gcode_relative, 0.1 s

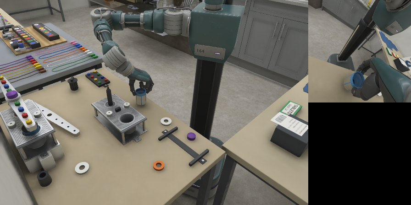R 306 -229 876, -1 0 -100, -76 65 1, 43, tips 15 16 125, 23 74 125, 6 74 126, -10 40 58, -21 41 53. Base. Camera 1062 175 1458, -73 -33 -60, -40 91 -1

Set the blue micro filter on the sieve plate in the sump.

G91 G1 X5.2 Y1.0 Z19.0 A0.0 B0.0 C0.0 S28.6
M100 (ring) 0.1 0.7 -1.4
